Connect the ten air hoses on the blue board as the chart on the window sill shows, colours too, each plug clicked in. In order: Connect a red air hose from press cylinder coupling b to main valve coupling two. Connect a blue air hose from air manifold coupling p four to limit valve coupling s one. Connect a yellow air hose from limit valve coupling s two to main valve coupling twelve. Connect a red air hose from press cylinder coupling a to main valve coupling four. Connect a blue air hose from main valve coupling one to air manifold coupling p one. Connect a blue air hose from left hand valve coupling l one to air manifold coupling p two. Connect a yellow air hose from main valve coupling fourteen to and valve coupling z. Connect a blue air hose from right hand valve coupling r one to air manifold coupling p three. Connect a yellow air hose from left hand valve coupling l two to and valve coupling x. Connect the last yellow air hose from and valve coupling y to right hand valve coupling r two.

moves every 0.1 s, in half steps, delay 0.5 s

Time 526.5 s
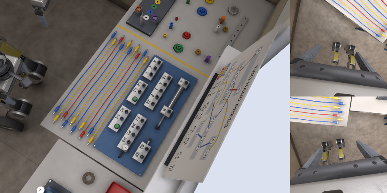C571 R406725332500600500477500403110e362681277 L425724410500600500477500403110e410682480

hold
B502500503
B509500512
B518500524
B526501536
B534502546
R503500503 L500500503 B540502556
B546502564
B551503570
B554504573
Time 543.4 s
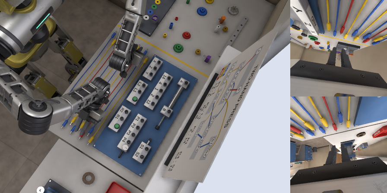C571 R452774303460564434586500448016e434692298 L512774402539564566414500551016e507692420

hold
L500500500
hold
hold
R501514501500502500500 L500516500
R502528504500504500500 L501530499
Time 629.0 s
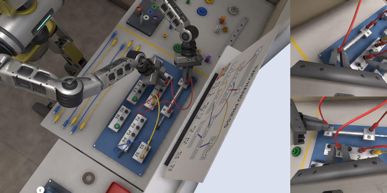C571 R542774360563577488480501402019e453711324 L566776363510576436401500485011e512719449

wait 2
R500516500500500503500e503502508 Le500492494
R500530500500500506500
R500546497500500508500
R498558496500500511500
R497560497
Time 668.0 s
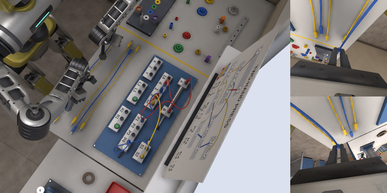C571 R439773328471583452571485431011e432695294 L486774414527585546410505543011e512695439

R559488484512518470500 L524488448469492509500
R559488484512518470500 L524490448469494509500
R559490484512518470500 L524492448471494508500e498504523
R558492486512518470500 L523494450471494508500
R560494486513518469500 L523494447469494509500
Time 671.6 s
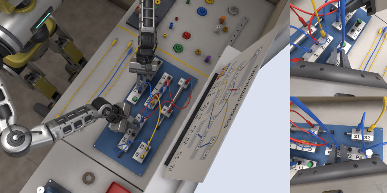C571 R512773310563577488481500402011e417711283 L513772351493577436401500511011e512715456

R497508500501500501500 L500538508507500501500
R497510500 L499544510511498503500
R496518499502500504500 L499550510
R496530499502500507500 L497552511514500502500
R494542497502500510500 L499554513
R491546497502500513500 L498556514
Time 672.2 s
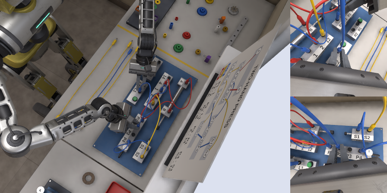C571 R512773310563576487481500402011e417712283 L513774351493577436401501511011e512716456

R490554496
R490560496502502516500 L497550511
R489554497 L499530510510500504500
R487556496502502516500 L500510506506500503500
L500500506503500503500
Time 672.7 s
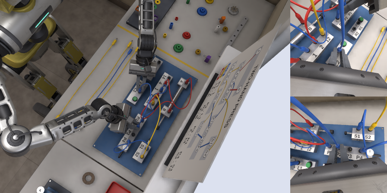C571 R512774310564576488481501402011e417713283 L513775351493577436401501511011e512717455

R487548496 L500492503501500501500
R491528497500502508500
R494506500500502503500
R497496500501500501500e499492499
R497490500500500500500e497486497
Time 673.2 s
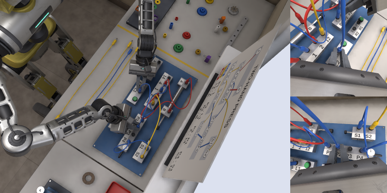C571 R512776310563577488481500402012e417714283 L513776351494577436401501511011e512717456

R497488500 Le501488499
hold
hold
hold
R497488500500500500510 L502492504500500500510
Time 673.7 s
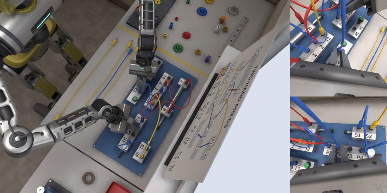C571 R512776310563577488481500402011e417714283 L513776351493577436401500511011e512717456

R497488500500500500507 L502492504500500500508
hold
hold
R497502500 L500500503
R482490505 L500490517
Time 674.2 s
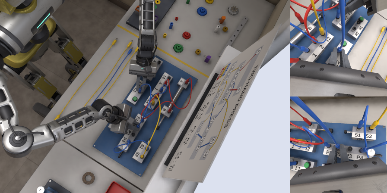C571 R512776310562577488481500402011e417713283 L513776351493577437401500511011e512716456

R466480507499500501500 L502480535501500499500
R458476507495494511500 L503474544513502495500
R456478508489486523500 L503476544524504492500
R459482508487480529500 L503480541528506491500
R463488507487480529500 L500486538529508492500
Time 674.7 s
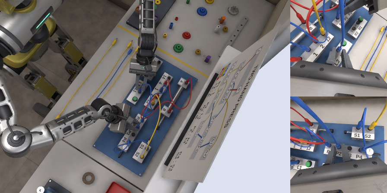C571 R511775310562577488481500402018e417712283 L514775351493577437401500511019e512716457

R463492507488480530500 L498490537529508492500
R462494505487482531500 L495492537529506489500
R463496504485482530500 L495492537529506489500
R463498504487482529500e513472510 L494494538531506491500
R462500502488482530500e514474511 L494498538531506491500
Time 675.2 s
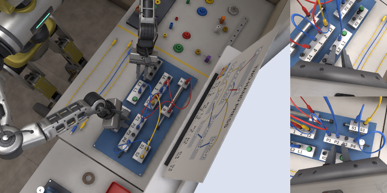C571 R501769312552584488490492401018e413705281 L514769362496585448401504514019e511709462

R460500504488480530500 L494498538528506491500
R463502504487480529500 L494500538528508491500e499472480
R462504502485482530500 L494502538531508491500e501476476
R460504501485482530500 L494502538531506491500e501484476
R462504502487482529500 L494504538531506491500e501486476
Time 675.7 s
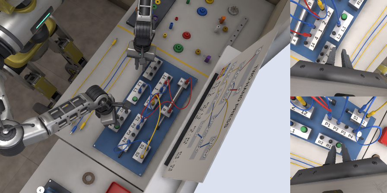C571 R489767314528595483514479403018e416698283 L513766373502597477403508522019e512703458

R462506502488482530500 L497504538529506489500
R462504500488482530500 L497504538528506491500
R462504497487480529500 L497506538529506492500
R460506498485480530500 L497506538531506491500
R460508498485482530500 L498506540529506489500
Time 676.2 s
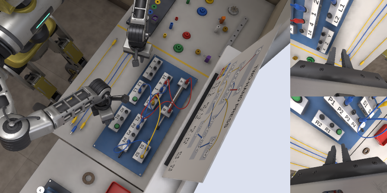C571 R479768315505596474538474411018e421694287 L512767384511599504405509531019e512697453

R463506498487482529500 L498508540528508491500
R462508497487482529500 L500512538529508492500
R462510497487482529500 L500514538531506491500
R462514497488480530500 L500518535529506489500
R463518495488480530500 L501520534529506489500e499508463
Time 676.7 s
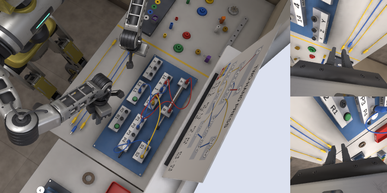C571 R468770314484591461560478423018e426693290 L511768395521593530408508539019e512695447

R469524495485482530500 L501526531531506491500e499516460
R474528495487482529500 L501530525528506491500e497524459
R483534498489484523500 L502536518524506492500e496528458
R490536499492490517500 L500536511517504494500
R494524500 L500524506508502497500
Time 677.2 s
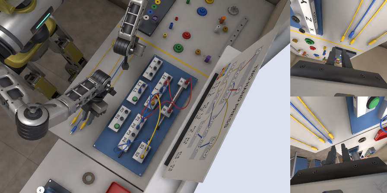C571 R458772314469578446578488438018e432695295 L511772405531579552412505546019e512696439

R497508500499498501500
hold
hold
hold
hold
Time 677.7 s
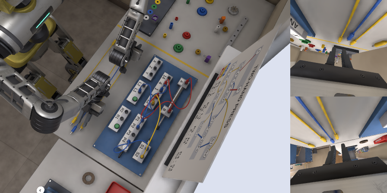C571 R452781313461565434586501449018e439702301 L511781410539564566414500551019e511702429

hold
R503516497500504500500 L503518500500498500500
R504534496500506500500 L507534498
R503536497 L504536498
R501528499 L501528499
R500518500 L500518500
R500510500 L500510500
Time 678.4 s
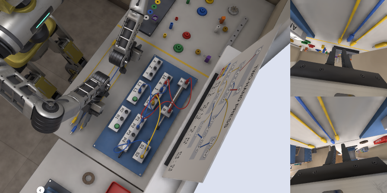C571 R452781313462565434587500450018e440703301 L511781410540564566414500551019e511703428

hold
hold
R500502500501500501482 L500500500500500500481
hold
hold
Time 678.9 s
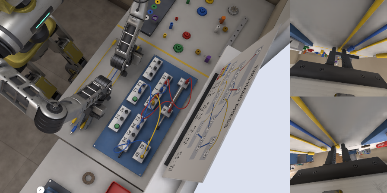C571 R453788312460565435585500448018e441708302 L512788410539564566414500550019e511708426

hold
R501498501
R506484508501502499500 L501488499499500501500
R513466518501502496500e504474507 L501476496497500503500e503490508
R523458530504508487500e503466506 L503464491489498506500e505468524
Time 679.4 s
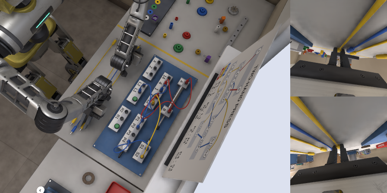C571 R453789312460564435585501448011e441709303 L512789410539564566414500550011e511708426

R534458543509514479500e500466503 L504458487479498510500
R538462550512518473500 L509456484473498513500
R541466553513518471500 L512460481472496512500
R543472554515520470500 L516462480472496512500
R544476553515520470500 L518464478472498515500
R545478554512518470500 L522468477471498514500
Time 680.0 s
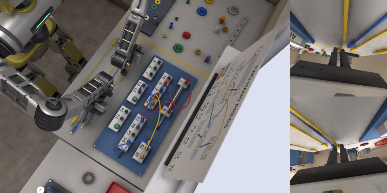C571 R455784315461566436584499447011e441704303 L512785409538566565414500550011e511705429

R545480554512518470500 L523472475472498512500
R545482554513520469500 L523474475473498513500
R547484552515520470500e506488511 L526476472472498515500
R547486552513518471500 L529478472471496514500
R547486552512518470500 L529482472471496514500
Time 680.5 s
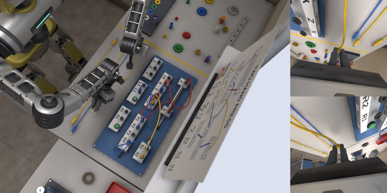C571 R467774330472584453570484430011e441699304 L516773404526585545412502548011e512696444

R547486552513518469500 L527484471471498514500
R547488552513518469500 L529488469472498512500
R548490551515520470500 L532490469472498512500e498506517
R551490551515520470500 L532494469471498514500
R552490549513518469500 L530496468471498514500
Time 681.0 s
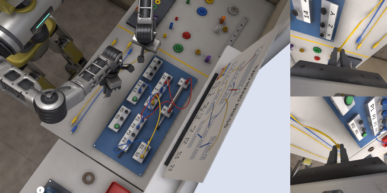C571 R480769345490594467551476417011e444696308 L523766397514597521411503545011e511695455

R552492549512518470500e512500522 L529498469471498514500
R552494547512518470500e513500527 L530502468472496512500
R554494545513518469500e513504527 L530504468472496512500
R556498542515518470500e513508527 L529506467471498514500
R559500539515518470500 L529508469471498514500
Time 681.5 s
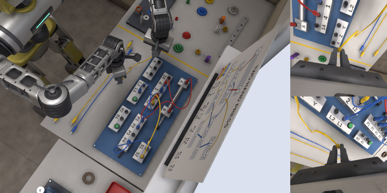C571 R493766359513597479527476407011e446697312 L531762388501600494409503542011e511697461

R562502536513520469500 L527512468472498512500
R565504531513520469500 L526516467472498512500
R566510524513518469500 L523518467471498514500
R566516518512516470500 L520520467473496513500
R557520510508512480500 L513520471480498509500
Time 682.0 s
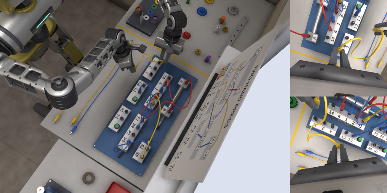C571 R508764372537592486504483401011e450698320 L539763380489594468408502539011e511704461

R542522502505508489500 L505518477490498505500
R523514499 L503510489496498502500
hold
hold
R499500499
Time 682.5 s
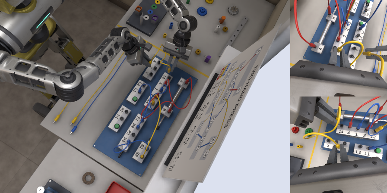C571 R523766379557581488485496401011e454704328 L545767372479582446407501537011e512714457

hold
hold
hold
R499506501 L500504500
R499512501 L501506499
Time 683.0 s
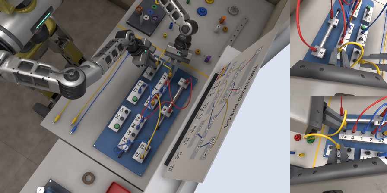C571 R531769380563577488480501402011e455708331 L547770368477577440407500536011e512717455

R500510503 L501508499
R499506501 L501506499
R499508501 L500508500
R500510500 L500510500
R500510500 L500510500
R500510500e502500504 L500508500
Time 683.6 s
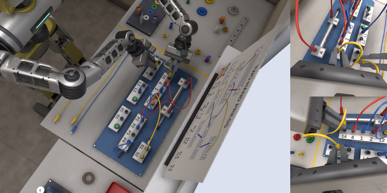C571 R531771380563577488480500402011e455709331 L547770368477577440407500536011e512717454

L500508500
hold
hold
R500510500 L500510500
R500514500 L500514500e501498496
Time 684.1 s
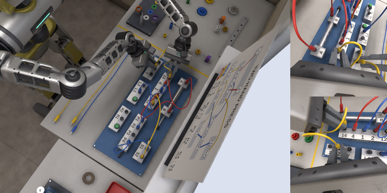C571 R531773380563577488480500402011e455710331 L547772368477577440407500536011e512718454

L500514500
L500514500
hold
hold
R499508499 L500518500503500500500
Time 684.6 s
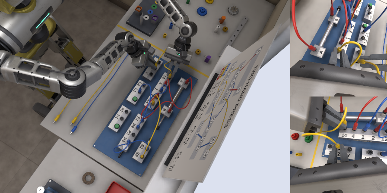C571 R531773380563576488480500402011e455710332 L547773368477577440407500536011e512719454

L499528501506500500500
R497508497 L499536504507500501500
R497510497 L497546506508500500500
R497516497 L497552506511502500500
R497524497499500507500 L496554507
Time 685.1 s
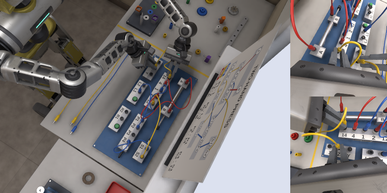C571 R531774380563576488480500402011e455710332 L547773368477577440407500536011e512718454

R497532497499500510500 L496554507513500501500
R496540496500500511500 L496554507513500501500
R496544496502500513500
R496548496 L496552507
R496544496 L499532504507500501500
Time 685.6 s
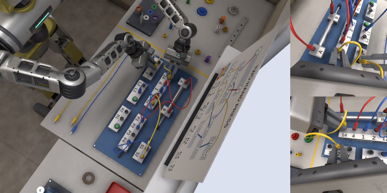C571 R531774380564575488481501402011e455711331 L547775368477577441407500536011e512719452

L499512501503500500500
R494546495500502514500 L500502500501502501500
R494542495502502513500 L500496500501502501500
R496526496502502507500 L500494500
R497510497502502504500
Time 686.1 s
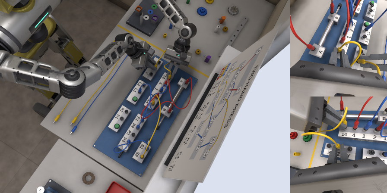C571 R531776380564576488481500402011e455712332 L547775368477577440407500536011e512720452

R497500497500502503500
R499496499e499490499
R499494499e499490499
R497494500500500500500e500490500
Re498496496
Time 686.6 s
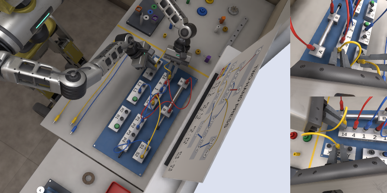C571 R531776380564576488481500402011e455712332 L547775368477577441407500536011e512720453

Le500492503
hold
hold
R496494499500500500510 L500494500499500499510
R496494499500500500508 L500494500499500499508
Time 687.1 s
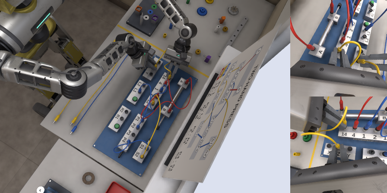C571 R531776380563577488481501402011e455711332 L547775368477577441407500536011e512719453

hold
hold
R500500500 L500504503
R483490503 L505496513
R463480507 L508488524
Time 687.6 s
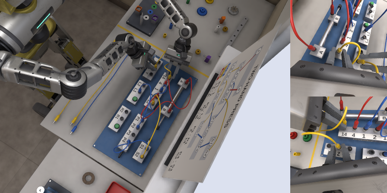C571 R531775380563577488481501402019e455711331 L547774368477577440407501536020e512718453

R444468510497498503500 L514478538503500500500
R430460510496496507500e494462480 L517470546507500498500
R425458509493490516500e492454482 L517468549515502492500
R426462502489484526500e491456483 L514472546524504487500
R428468492487482531500e490462482 L513474545528502485500
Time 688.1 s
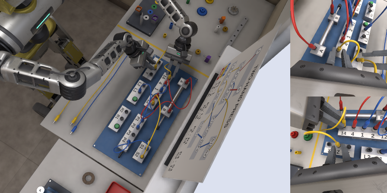C571 R528773380563577488481501402019e455710330 L548773370477577440407500536019e512718454

R427474484487480531500e488466481 L510472545528502488500
R429480474487480531500 L504474545528502488500
R431486465487480531500 L497476547529504486500
R435490458485480530500 L486480544529504486500
R436494454485482530500 L474482542528502485500
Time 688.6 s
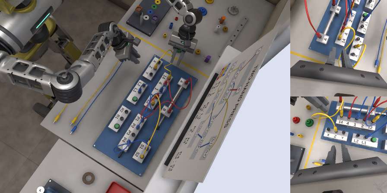C571 R509763382553584488490492401019e453700325 L552766382482586452407502538019e512712460

R439498451487482531500 L464488538527502487500
R442500448487482531500 L458492532528504488500
R442502445487480531500 L453498527528504488500e495478509
R445504442485480530500 L450502521529502486500e496476502
R447506442485482530500 L448506520529502486500e498482496
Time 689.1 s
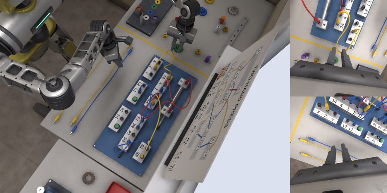C571 R490758373530594484513480403019e448693317 L551759394493597477409503540019e511703463

R449510441485482530500 L448508517528504488500e502488486
R450510439485482530500 L448510514528504488500e504488482
R452512438487482531500 L447512510528504488500e506488470
R454514438487482531500 L448516509528502488500
R456516436485480530500 L448518509528502485500
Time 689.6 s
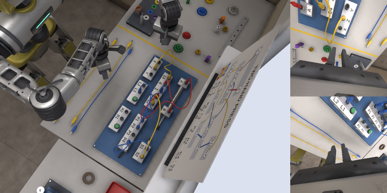C571 R475759358507597475536475410019e443692308 L538758402506600503410504544019e509697468

R460518435487480529500e485502483 L448522506528504485500
R460520435487482529500e488490492 L449522504528504488500
R461522433485482530500e490484493 L451526503528502488500
R463524435485480530500e494496495 L451528503528502488500
R466528434487480529500e496510493 L453532500528502488500
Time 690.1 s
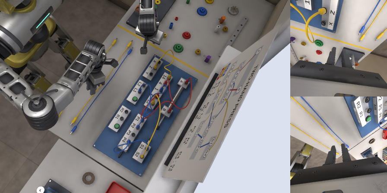C571 R463762343487592464556477421019e438692301 L526761405518595525412504547019e510693462

R467532436487482529500 L458536501527502487500
R469540437487482529500 L463542501527504487500e492528415
R473544444488482527500 L470544499525504488500e483518410
R480546460491488519500 L480540498518502492500e485518434
R490540479495494509500 L490532499508500497500e490520463
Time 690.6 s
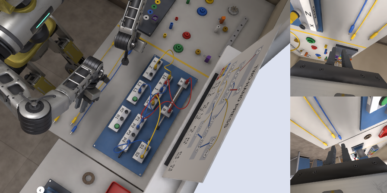C571 R451768324469579447577487437019e435691298 L510768406532580550414502551019e512695444

R497524492 L496520502e495516485
L500508500500500500500
hold
L500500500
hold
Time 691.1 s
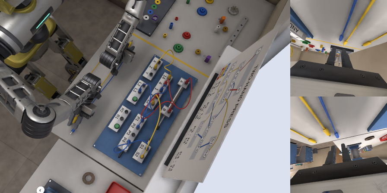C571 R444779309461565435586500449019e435698297 L502779406541564565415500553019e509701423

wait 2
R501516499500504500500 L503516500500496500500
R503530497500506500500 L506532500500492500500
R503534497 L504536498
R501528499500502500500 L501528499
R500518500 L500518500
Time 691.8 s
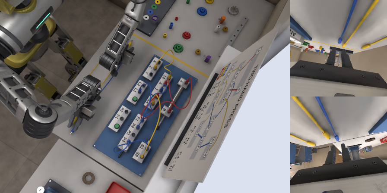C571 R444781309461565434586500450019e435700297 L502781406540564565415500553019e509703421

R500508500
L500502500
hold
hold
R499502501500500500481 L500500500500500500481
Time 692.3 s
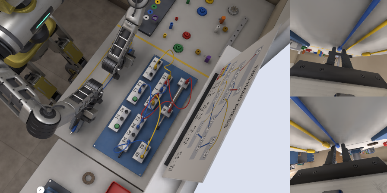C571 R444788308459565436585500447019e436705298 L503788406538564567413500550019e509708420

hold
hold
hold
R501494501 L498490496
R504480501501502499500 L495474487
R511466503505506491500 L491460475492496500500
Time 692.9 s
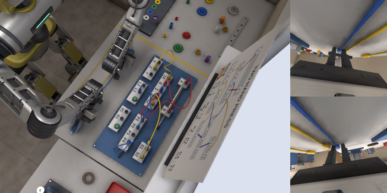C571 R444789308459564435585500447011e437706298 L503789406538564567413500550011e509709420

R520460505508512480500 L486456462480492503500
R528462505512516473500 L485460452473490505500
R533466503513518471500 L484466450470490505500
R537470502513520471500 L484470447469490507500
R540474502512520470500 L484474447469490507500e502478513
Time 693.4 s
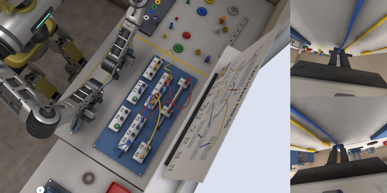C571 R444787309459565436584500446011e436705298 L502786405538564567413500550011e509707419

R541478500512518470500 L484476444469490507500e500480508
R542482499512518470500 L484478444468490505500
R542484499512518470500e474484487 L486480445468490505500
R542486499512518470500 L486482445468490505500
R544488500515518470500 L486482442469488507500
